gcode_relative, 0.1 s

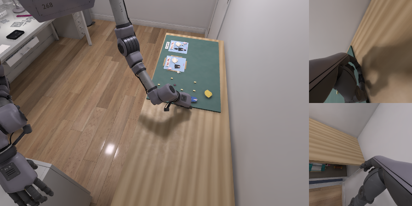R 487 -386 1040, 0 0 -100, 100 0 0, 96, tips 15 -12 123, 26 105 124, 5 106 125, -16 106 122, -40 102 103. L 482 352 826, -29 34 -89, -77 -64 1, 12, tips 16 -26 108, 22 -63 109, 5 -43 69, -12 -41 61, -27 -39 55. Base. Camera 828 -204 1654, -45 42 -79, 65 76 3

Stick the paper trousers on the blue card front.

T2 G91 G1 X0.3 Y-0.2 Z3.2 A0.0 B0.0 C0.0 S8.8
